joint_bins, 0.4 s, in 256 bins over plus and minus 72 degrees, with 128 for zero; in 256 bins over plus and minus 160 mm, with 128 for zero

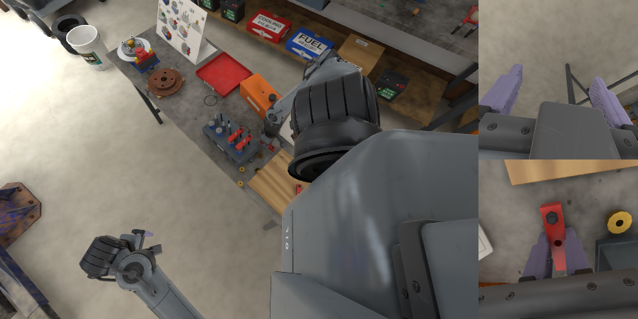R joints -32 56 -29 67 -22 -7 99, 56 -563 20, 0 -1 -100, 61 80 -1, 21. L joints 18 -7 -37 86 21 -106 17, 463 -8 302, 0 0 -100, 0 -100 0, 94. Torso joints 773. Base. Head -85 68. Camera 165 -57 1021, 3 -37 -93, -100 -9 0

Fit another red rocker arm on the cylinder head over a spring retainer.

118 138 133 142 128 126 134 0 128 128 128 128 128 128 128 255 128 128 128 128 128 128
